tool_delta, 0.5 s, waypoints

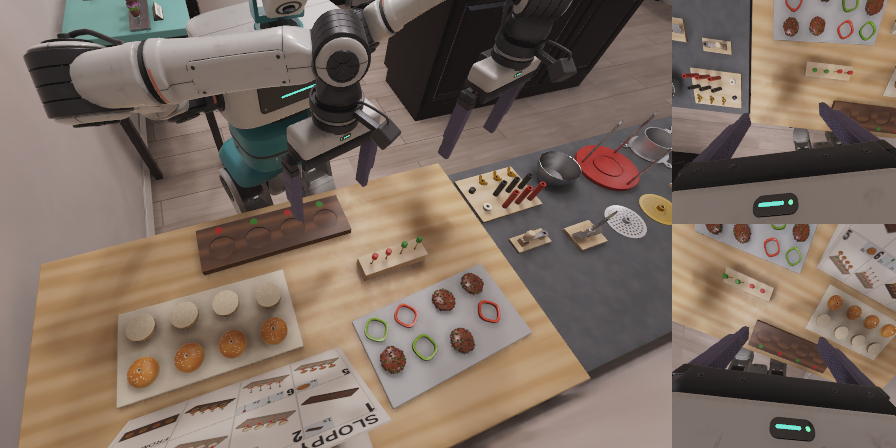R 15 452 355, 0 100 0, -81 0 -58, 128. L 293 441 503, 0 100 0, -81 0 -58, 128. Base. Camera 736, 4 84 54, 100 -5 0

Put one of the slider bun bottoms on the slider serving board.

R500500500500500500500 L500500500500500500500 B500500343
